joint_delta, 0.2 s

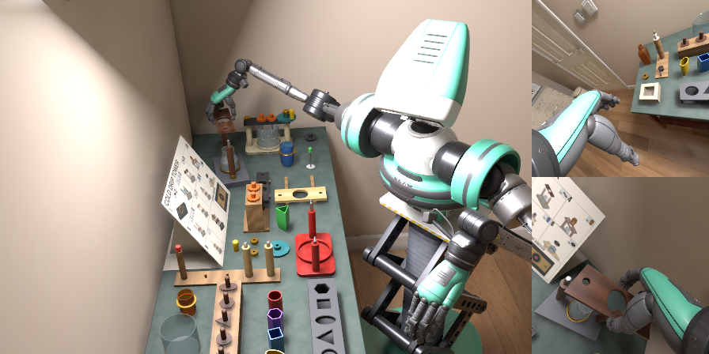R joints -38 68 90 53 74 -82 -38, 198 -831 234, -1 -1 -100, 90 -43 0, 61, tips 15 8 124, 23 84 125, 6 84 125, -10 43 56, -22 42 51. L joints 36 68 4 117 68 -94 24, 471 371 309, 0 0 -100, -100 0 0, 96, tips 15 12 123, 21 -106 124, 4 -106 125, -12 -107 122, -28 -104 102. Torso joints 229. Base. Camera 1195 871 1226, -48 -69 -54, -79 60 -8

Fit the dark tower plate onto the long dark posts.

R502470481566498496547485t501522498i499490499m500488498r500499500l501499500 L499500501500500500500500
